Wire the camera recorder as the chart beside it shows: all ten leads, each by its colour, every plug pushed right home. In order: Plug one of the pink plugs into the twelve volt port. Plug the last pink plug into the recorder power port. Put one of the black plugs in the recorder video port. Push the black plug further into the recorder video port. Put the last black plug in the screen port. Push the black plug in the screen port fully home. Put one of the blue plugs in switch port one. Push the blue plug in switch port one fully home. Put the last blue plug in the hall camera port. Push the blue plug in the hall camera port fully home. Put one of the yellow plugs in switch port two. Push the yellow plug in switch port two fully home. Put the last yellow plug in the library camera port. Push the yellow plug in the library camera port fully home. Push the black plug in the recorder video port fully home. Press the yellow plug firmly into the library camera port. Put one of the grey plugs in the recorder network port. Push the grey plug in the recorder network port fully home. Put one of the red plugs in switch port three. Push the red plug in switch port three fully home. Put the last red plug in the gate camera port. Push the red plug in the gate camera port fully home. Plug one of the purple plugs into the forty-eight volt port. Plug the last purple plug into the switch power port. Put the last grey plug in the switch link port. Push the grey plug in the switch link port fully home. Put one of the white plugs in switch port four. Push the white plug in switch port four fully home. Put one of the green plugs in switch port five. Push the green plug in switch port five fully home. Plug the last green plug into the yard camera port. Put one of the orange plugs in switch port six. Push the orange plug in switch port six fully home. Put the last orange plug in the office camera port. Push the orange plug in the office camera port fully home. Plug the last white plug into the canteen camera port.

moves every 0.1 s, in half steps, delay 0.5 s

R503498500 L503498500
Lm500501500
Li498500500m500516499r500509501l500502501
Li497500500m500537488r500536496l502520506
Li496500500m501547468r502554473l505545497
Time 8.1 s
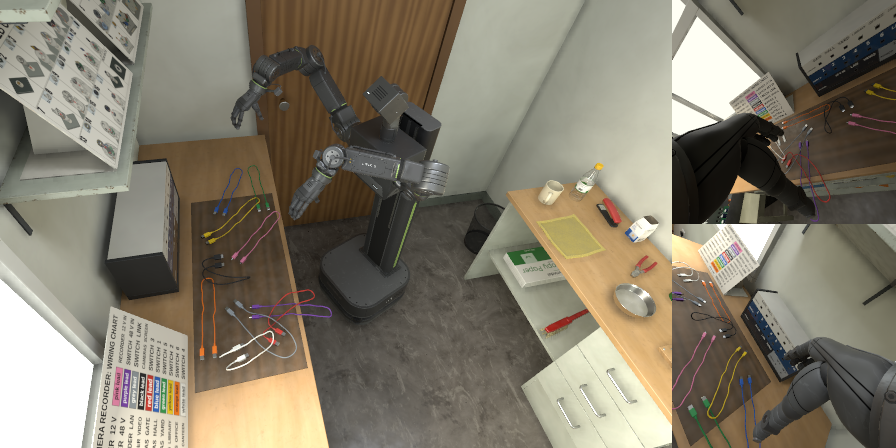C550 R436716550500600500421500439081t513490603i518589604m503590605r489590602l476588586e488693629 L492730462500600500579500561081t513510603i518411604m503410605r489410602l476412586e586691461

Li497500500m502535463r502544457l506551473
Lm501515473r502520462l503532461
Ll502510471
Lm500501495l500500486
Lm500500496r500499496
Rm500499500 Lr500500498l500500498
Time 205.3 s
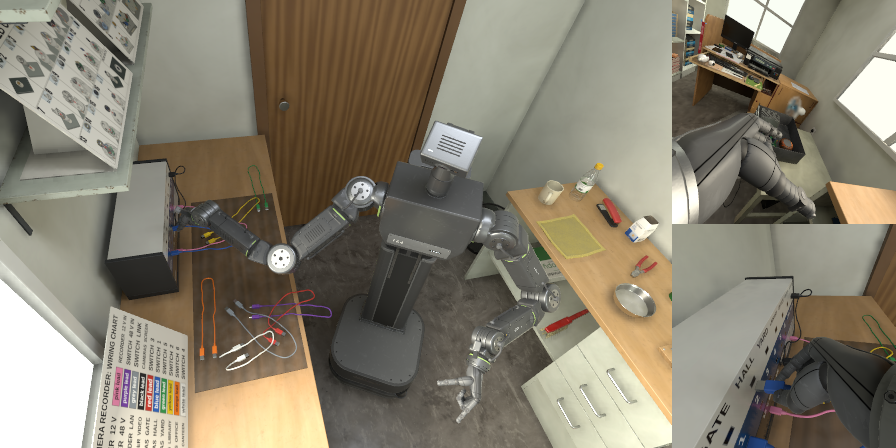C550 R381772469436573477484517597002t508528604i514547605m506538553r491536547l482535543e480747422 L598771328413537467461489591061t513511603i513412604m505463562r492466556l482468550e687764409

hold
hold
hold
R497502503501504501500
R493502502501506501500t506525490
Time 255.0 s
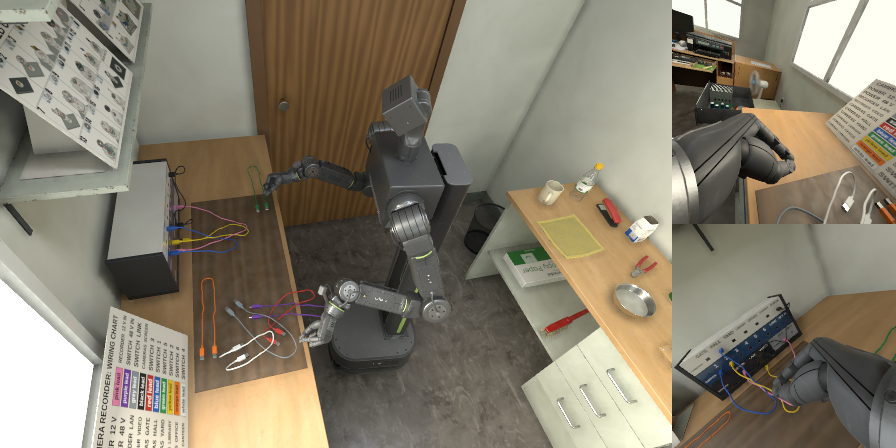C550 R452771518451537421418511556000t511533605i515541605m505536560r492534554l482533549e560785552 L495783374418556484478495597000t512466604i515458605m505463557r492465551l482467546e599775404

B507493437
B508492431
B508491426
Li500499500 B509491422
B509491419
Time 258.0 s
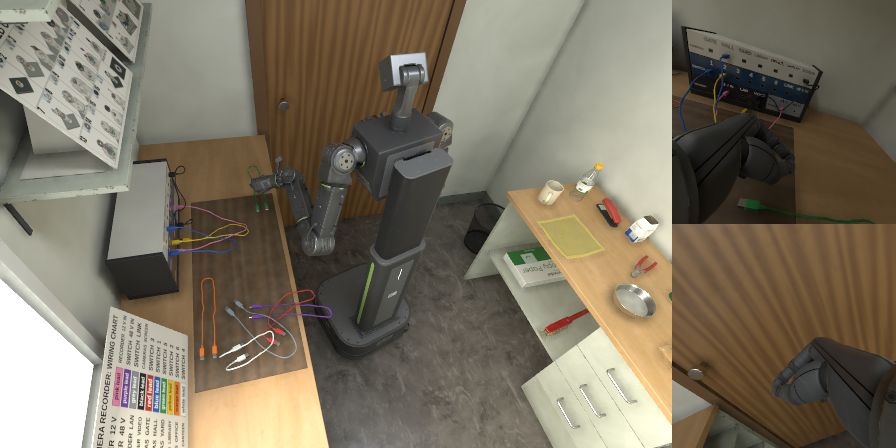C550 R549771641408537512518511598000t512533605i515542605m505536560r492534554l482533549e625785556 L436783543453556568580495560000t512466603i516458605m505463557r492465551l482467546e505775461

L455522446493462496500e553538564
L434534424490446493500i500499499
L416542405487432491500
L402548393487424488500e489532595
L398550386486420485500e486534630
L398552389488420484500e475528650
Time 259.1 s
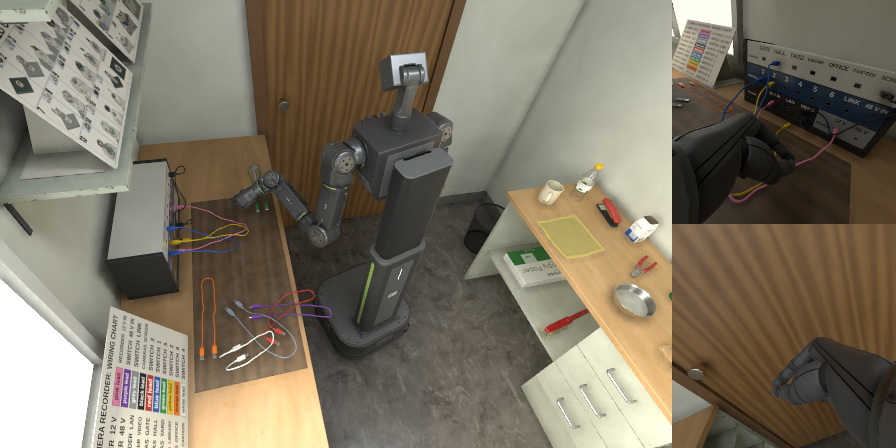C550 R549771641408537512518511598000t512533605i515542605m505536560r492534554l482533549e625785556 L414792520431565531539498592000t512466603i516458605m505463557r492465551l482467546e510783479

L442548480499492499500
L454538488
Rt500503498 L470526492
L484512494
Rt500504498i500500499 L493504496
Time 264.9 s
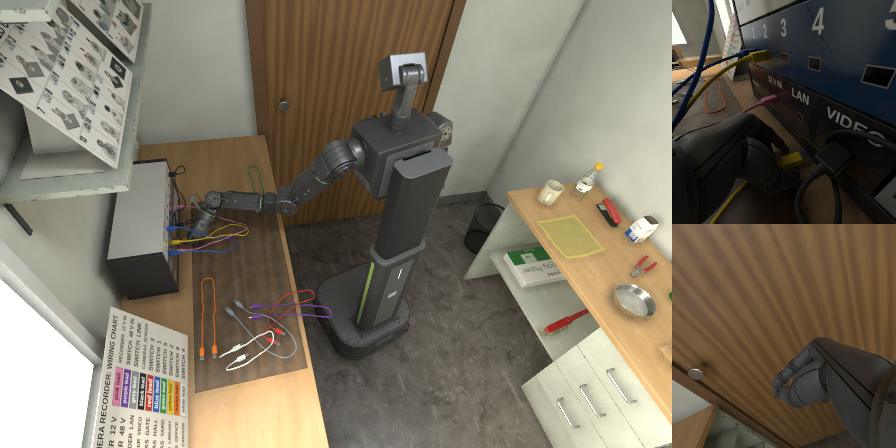C550 R549771641408537512518511598000t511533604i516541605m505536557r492534551l482534546e625785556 L374818490441580498497501600014t512479604i513441606m505463562r492466556l482467550e474772507

Ri500501499
Ri500502499
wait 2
Ri500499500 Lt500497501i500507500
Rt501504498i501496499
Rt500494500i499504501m500500505r500499504l500499504 Lt500496500i500507499
Rt500496500i499503500m500500504r500500503l500499503 Lt501495500i501507500
Rt501499499i499501499m500500501r499500501l500500501 Lt500495500
Rt502508497i501492496m500500498r499500498l500501498 Lt500495500
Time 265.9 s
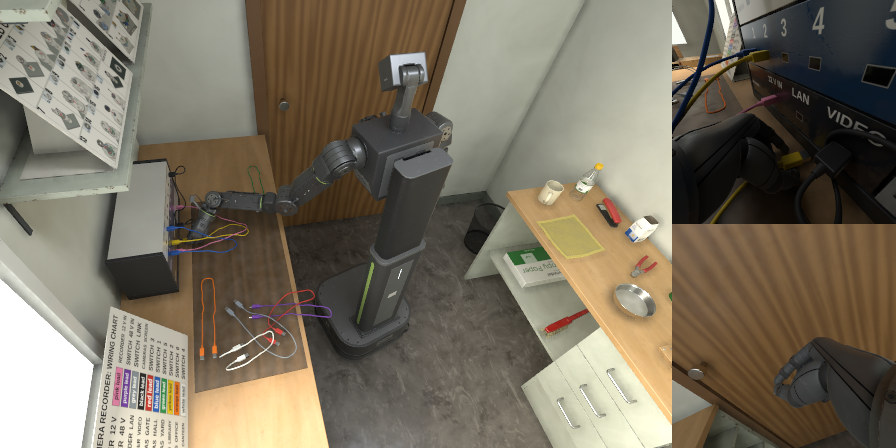C550 R549771641408537512518511598000t511535603i516544605m505536557r492534551l482534546e625785556 L374818490441580498497501600013t512478604i513442606m505463562r492466556l482467550e474772507

Rt502512496i501488495m500500497 Lt500496499i500506498
Rm500500497r500500498l501500498 Lt501492497i501510496m500500498r500500498l501500499
Rt500501500i499499500r500500498l501501498 Lt501488496i502514494m500500497l501500498
Rt501497501i499503501m500500497r500500498 Lr500500497
Rr500501498l500501499 Lt501486495i502513495m500500497l501500498
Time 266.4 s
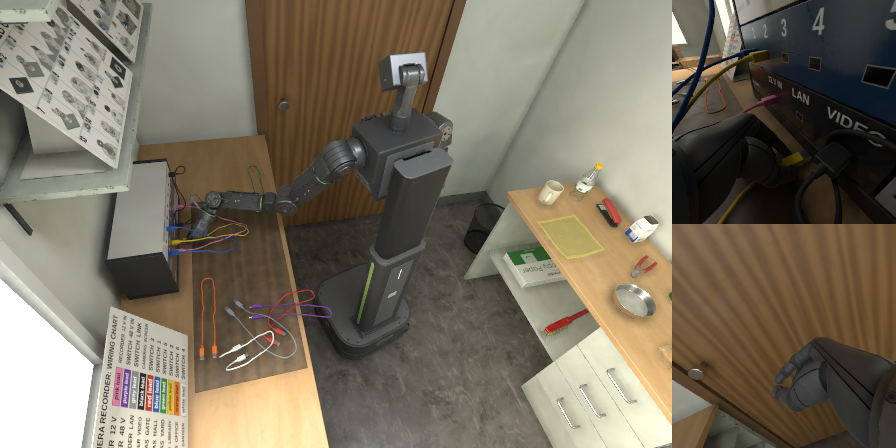C550 R549771641408537512518511598000t512533602i515545604m505536560r492534553l482533548e625785556 L374818490441580498497501600005t512474605i513450607m505463562r492466556l482467550e474772507

Rm500501499r500501499 Lr500500498l501500498
Rt501504499i500495498m500500501r500501500l500499500 Lt502487496m500500497r500500498
Rt501510497i501489496m500501500r500501500 Lr500500498l500500498
Rt501511496i501489495m500500499r500501499l500500499
Rt501503499i500497499m500500498r500501498l500501498 Lm500500498r500500498l500500498
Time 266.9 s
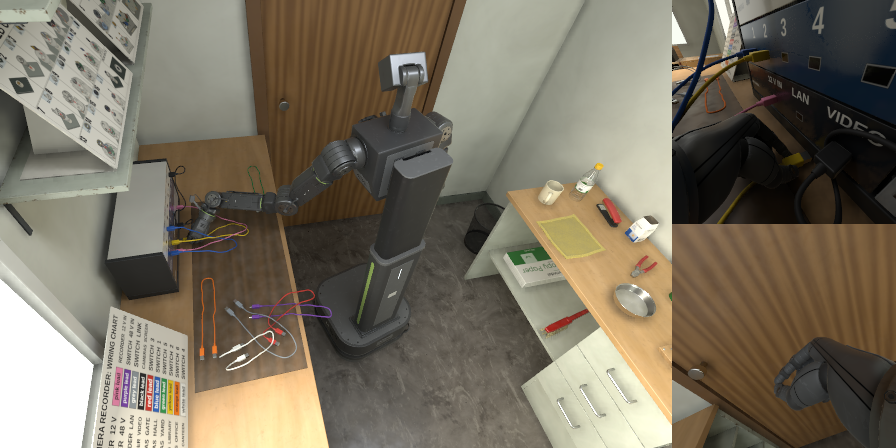C550 R549771641408537512518511598000t512534602i515545604m505536556r491534550l482534545e625785556 L374818490441580498497501600004t512474605i513452606m505463559r492466553l483467548e474772507

Rt501498501i499501501m500500498
Ri500501501m501500500r500499500l501500500
Rm500500502r500499501l501499502 Lm500500498r499499498l500499499
Rt501505498i501495497r500499502 L503496500t502481493i503519492r499499499
Rt501511496i501490495m500500501r500500501l500500501 L506492500t503474489i505525488
Ri501490495m500500499r500501499l500501499 L513484501m500500499r500499499l500499500
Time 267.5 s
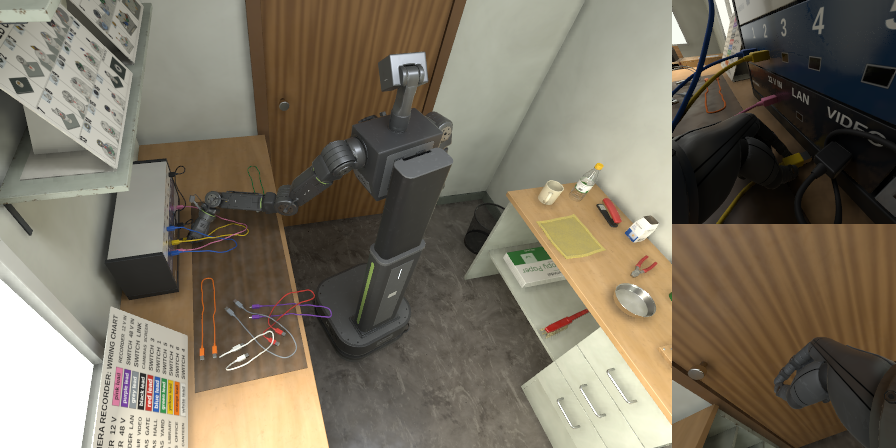C550 R549771641408537512518511598000t512535602i515543604m505537554r492536548l482535544e625785556 L374818490441580498497501600004t512474604i513452606m505463556r492467550l483467545e474772507

Rt501503499i500498499m500500498r500501498l500500498 L521474503t505474489i502525487
Rt501498501i499502501l500501498 L534460507t507475489i504525487r500499499l500499499
Rm500500501r499500500l500500501 L550446513e551526524
Rt501499500r500500501 L563434517500498500500e562528539
Rt501504498i501495498m500500502r500499502 L572422519e563524546
Rt502510496i502489495m500500501r500500501 L570408520499494501500e556512566
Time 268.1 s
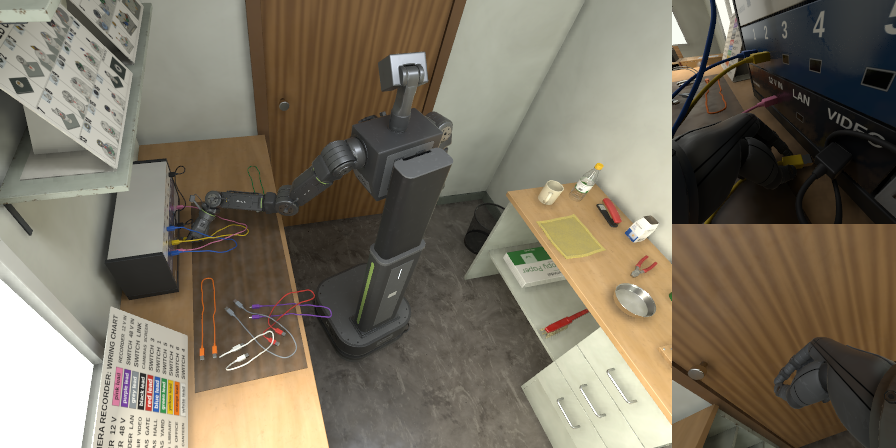C550 R549771641408537512518511598000t511536602i516543604m505537555r492535549l482534545e625785556 L375817490441580498497500600002t510472604i514452606m505463553r492465548l482466543e476773508

Rt502511496i502489495m500500499r500500499l500500499 L561392522500490503500t508475489r500499500e540492593
Rt501503499i500497499m500500498r500501498l500501498 L547380523499486504500e519468617
Rt501498501i498501501 L534368525499482504500e498444630
Rt500498501m500501500r500500501l501500500 L525362526499480504500e486422632
Rm500500501l501499502 L520358526499478504500e477414619
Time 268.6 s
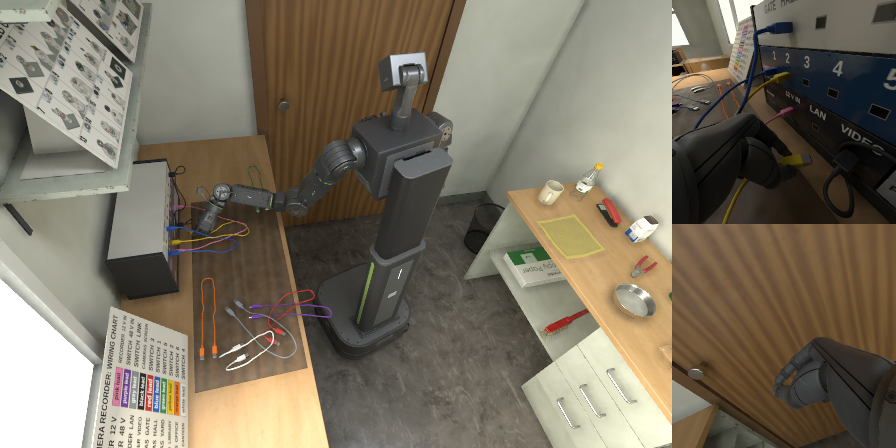C550 R549771641408537512518511598000t512535603i515544605m505537556r492535549l482534545e625785556 L384807493441580498497500600002t510472604i514452606m505463553r492465547l482465543e485778512

Rt501502500i500498499m500500502r500499502 L512370522499478507500e471418592
Rt502508497i501492496 L497396516497480506500t501475489e467426567
Rt502511495i502489494m500500499r500500499l500500499 L476436506499486504500e459434546
Rt501503499i500497499m500500498r500500498l500500498 L450482496499490501500e452440527
Rt501499500i498501500r500501498 L436518488e448452507
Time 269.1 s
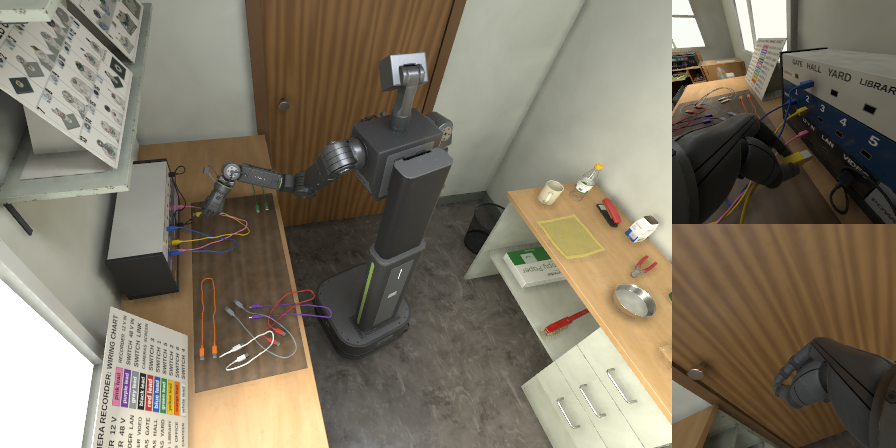C550 R549771641408537512518511598000t512534603i515544605m505537555r492536549l482535544e625784556 L393780498439579492487500599003t515473604i514452606m505463553r492464547l482465543e488768538

Ri497502501m500500501r500501500l500500501 L430536485e448470486
Rr500500501 L438538485e456486474
Rt501502499i500498499m500500502r500499502 L455530487e468494476
Rt501508497i501492496 L474518490
Rt502511496i502489495m500500499r500500499l500500499 L488510495
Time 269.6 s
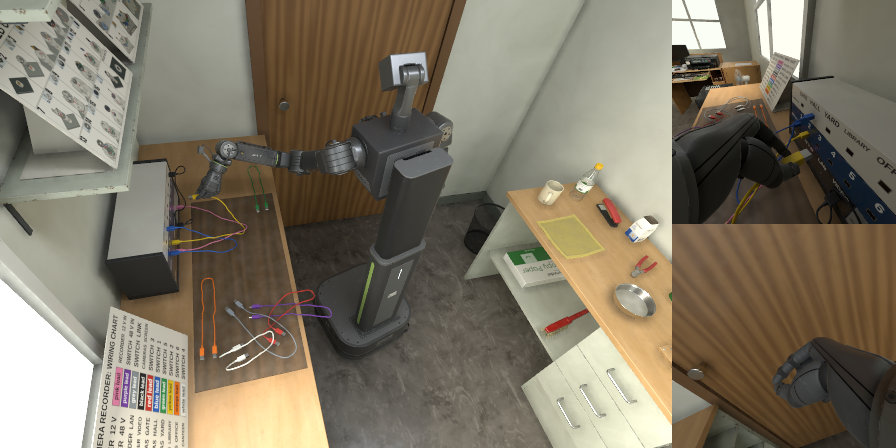C550 R550771641408537512518511598000t512536602i518542604m505537555r492535549l482534544e625785556 L391765500438577485477500597003t515473604i513452606m505463553r492464547l482465543e482757548

Rt501503499i500497499m500500498r500500498l500501498 L497502497
Rt501499501i498501501r500501498
Rm501500500r500501500l501500500 Lt500475489
Rm500500501r500500501l501499502
Rt501502499i500497498m500500502r500499502
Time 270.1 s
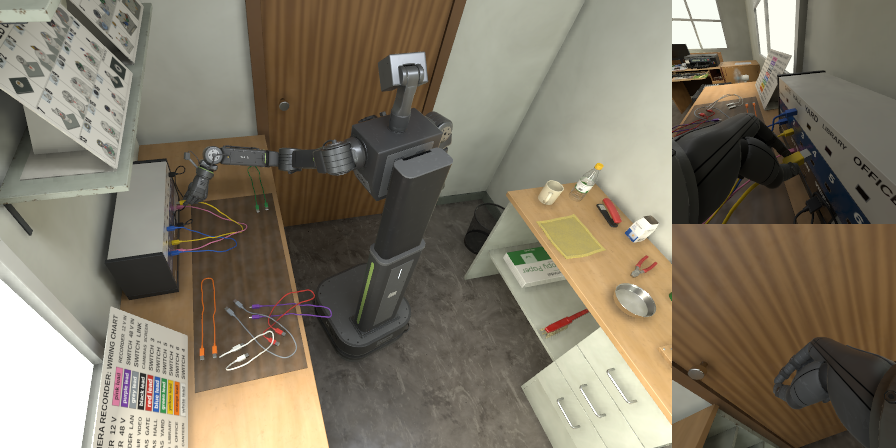C550 R549771641408537512518511598000t512536602i516543604m505537556r492535550l482534545e625785556 L379772497438577484476500597003t515473604i513452606m505463553r492464547l482465543e474753544

Rt501508497i501492496
Rt502511496i502489495m500500499r500500499l500500499
Rt501503499i500497499m500500498r500500498l500500498
Rt501499500i498501500r499501498l500501499 Lt507476490i505526487
Ri497501500m500500501r499500500
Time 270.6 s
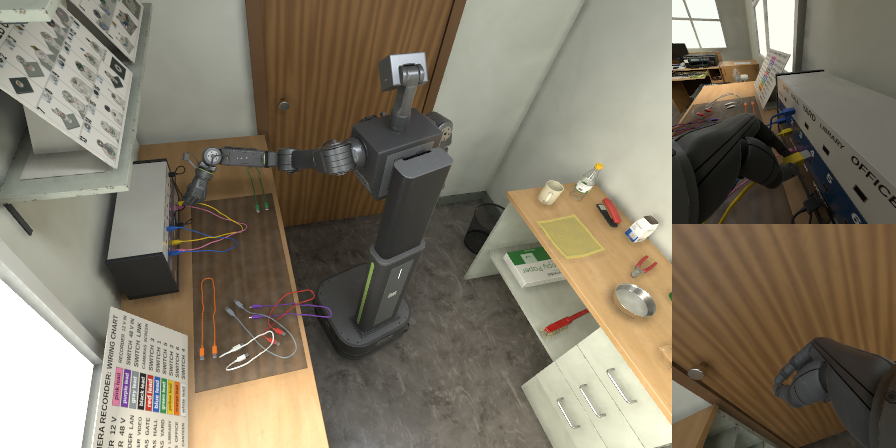C550 R549771641408537512518511598000t512535603i515545605m506537555r492535549l482534545e625785556 L379772497438577485476500597002t512472604i513452606m505463553r492464547l482465543e473753544

Rr500500501l500500501
Rm500500502r500500502l500499502
Rt501504499i501496499r500500502
Rt502509497i502491496r500500501
Rt502511496i502488495m500500498r500500499l500501499
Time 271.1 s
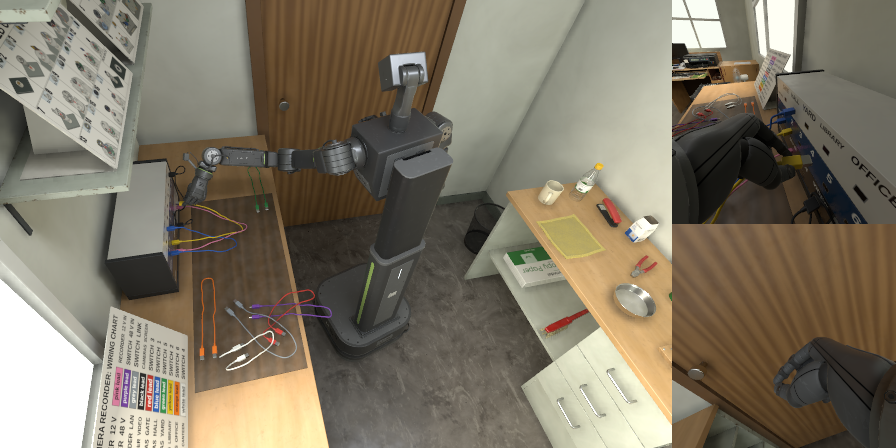C550 R549771641408537512518511598000t511535603i516544604m506537554r492535548l482534544e625785556 L379772497438577485476500597002t509472604i514452606m505463553r492464547l482465543e473753544

Rt501501500i499498500r500501498l501501498
Rt501499501i498501501
Ri497501500m500500501l501500500
Rt501500500r500499501
Rt501501501i500499501m500500508r500498507l500498506 L501498499503498500500
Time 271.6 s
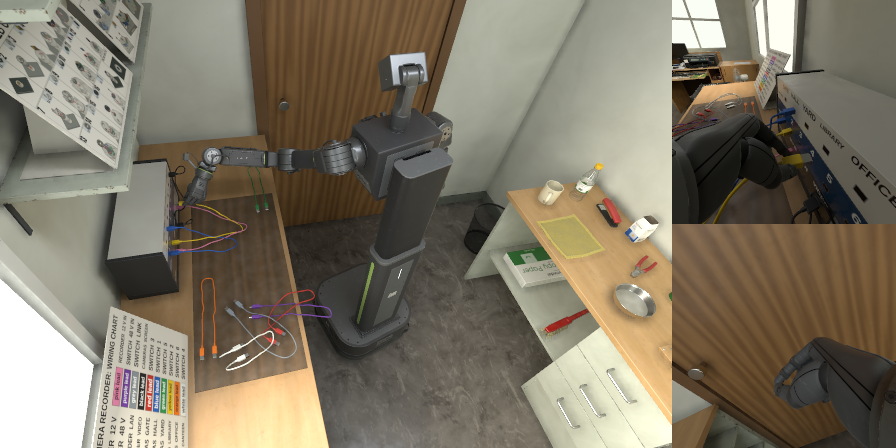C550 R549771641408537512518511598000t511536602i516543604m506537556r492535550l482534546e625785556 L379772497438577485476500597002t511472604i513452606m505463553r492464547l482465543e473753544

Ri500499501 L497498497503494497500
Ri500498500 L490498496505488494500
Rt501503499i500495498m500500501r500500501 L481498494509482490500t507475490
Rt501510497i501489496m500500498r500500498l500501499 L475496491512480489500e445446486
Rt501505498i500495498m500500497l501500498 L475496491512482489500e448444486
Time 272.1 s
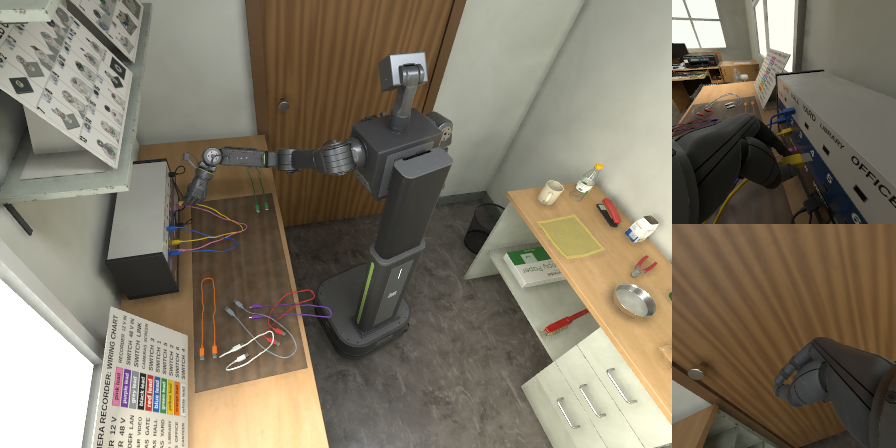C550 R549771641408537512518511598000t511535604i515545605m506537557r492534551l482534546e625785556 L379772497438577485476500597002t511472604i513452606m505463553r492464547l482465543e473753544

Rt501504499i499500500r500500498l500500498 L481496494510486492500e460450491
Rt502503500i500502501m500499500 L488496495e473464494
Rt502504499i500501500r500500501l500500501 L494496497e486478498
Rt502507498i501496498r500501500l500501500
Rt502506498m500500499 Lt501475489
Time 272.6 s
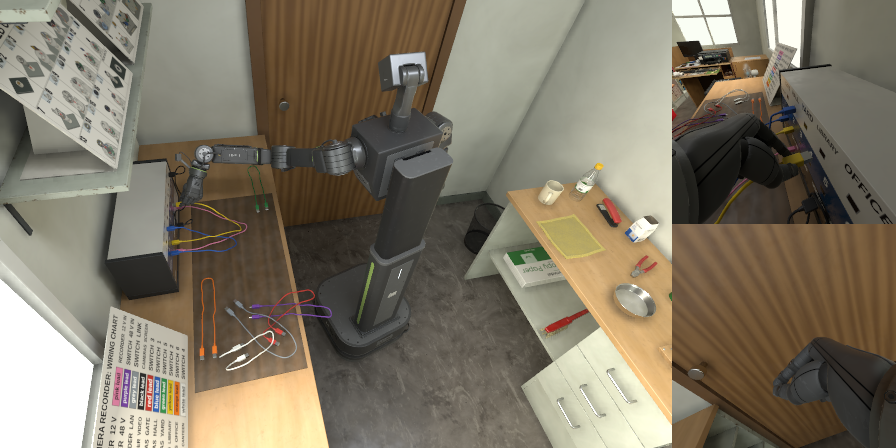C550 R549771641408537512518511598000t510534604i515540605m506537561r492534554l482533549e625785556 L375772496444581483465496594003t514472604i513452606m505463553r492464547l482465543e465746541

Rt501503499i500500499r500500499l500500499
Rt502502500i500502501m500501500r500500501l501499501
Rt501502500m500500502
Rt501504499i501500500r500500502
Rt501506498i500496498m499500500r500499500
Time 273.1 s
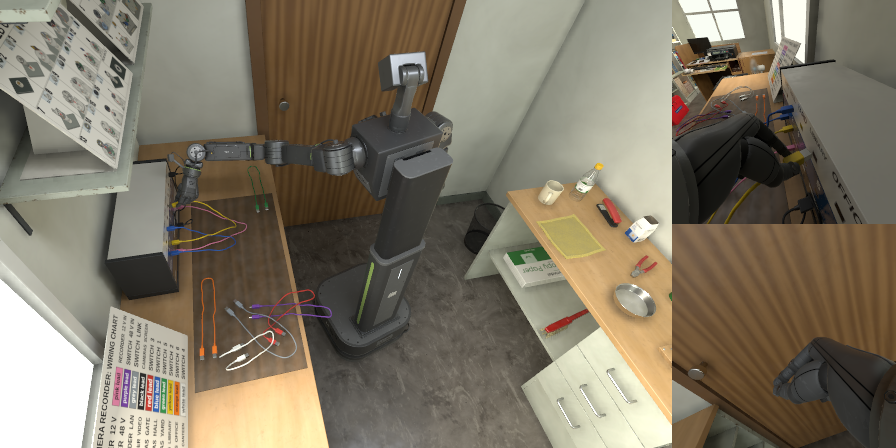C550 R549771641408537512518511598000t510534605i515541605m506536561r492534553l482533548e625785556 L373772496447583483462495592003t516472604i513452606m505463553r492464547l482465543e462741541

Rm500500499r500500499l500501499
Rt502503499i500499499
Rt502501500i500502501r499500500l500501500
Rm500500501r500500501l500500501
Rt502503499i500501500
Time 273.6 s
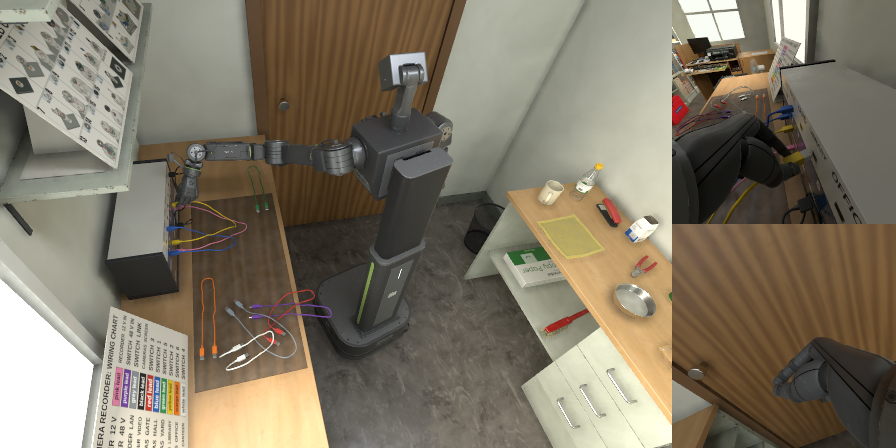C550 R549771641408537512518511598000t510535605i516543606m506536561r492534554l483533549e625784556 L373772496447583483462495592003t515472604i513452606m505463553r492464547l482465543e462741541

Rt501506498i500496499 Lt500475489
Rt501506498m500500499r500500499l500500499 L504498498497504500500
Ri500497499m500500498 L504498498496508499500e506500508
Ri501496498m500500498r500500498l500500498 L506498500491514498500
Rm500500498 L507498501490522496500
Rm500500498r500501498 L509500502487524496500t505476489
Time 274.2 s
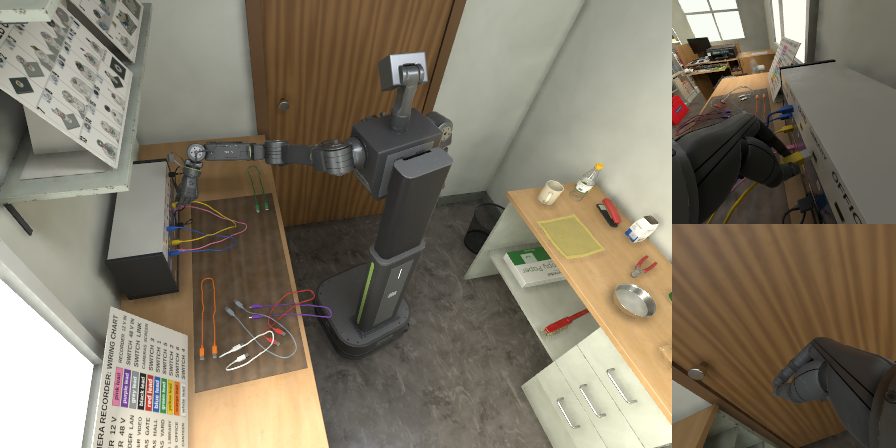C550 R549771641408537512518511598000t511534605i515543606m505536561r492534554l482533549e625784556 L373772496447583483462495592003t515472604i513452606m505463553r492464547l482465543e462741541

Ri500497499l500500499 L507500501487522496500
L503498500491516498500
L500498497
hold
Lt506476490
